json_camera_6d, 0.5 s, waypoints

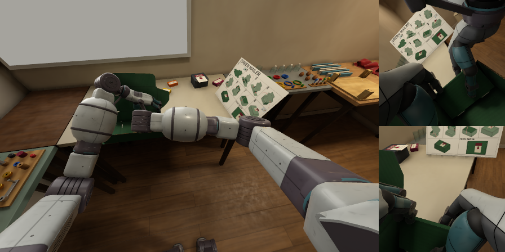R -164 -5 753, -37 19 91, 92 -8 38, 31, tips 24 20 153, 30 71 155, 5 72 154. L -237 -81 747, 2 49 87, -97 21 -10, 82, tips 21 -7 154, 30 -112 154, 6 -108 154. Base. Head -10 50. Camera 618, 0 -64 -77
{"right": {"position": [-0.164, -0.005, 0.753], "rotation": [-0.144, -0.979, 0.147, 0.920, -0.077, 0.385], "gripper": 0.031, "thumb": [0.024, 0.020, 0.153], "index": [0.030, 0.071, 0.155], "middle": [0.005, 0.072, 0.154]}, "left": {"position": [-0.237, -0.081, 0.747], "rotation": [0.232, 0.845, -0.482, -0.973, 0.210, -0.101], "gripper": 0.082, "thumb": [0.021, -0.007, 0.154], "index": [0.030, -0.112, 0.154], "middle": [0.006, -0.108, 0.154]}, "base": [0.000, 0.000, 0.000], "head": [-0.174, 0.874]}

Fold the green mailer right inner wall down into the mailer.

{"right": {"position": [-0.166, -0.005, 0.755], "rotation": [-0.146, -0.978, 0.150, 0.919, -0.078, 0.386], "gripper": 0.008, "thumb": [0.025, 0.034, 0.153], "index": [0.030, 0.069, 0.154], "middle": [0.005, 0.071, 0.154]}, "left": {"position": [-0.239, -0.068, 0.761], "rotation": [0.217, 0.846, -0.487, -0.975, 0.166, -0.147], "gripper": 0.069, "thumb": [0.021, -0.007, 0.154], "index": [0.033, -0.103, 0.156], "middle": [0.006, -0.108, 0.154]}, "base": [0.000, 0.000, 0.000], "head": [-0.174, 0.874]}
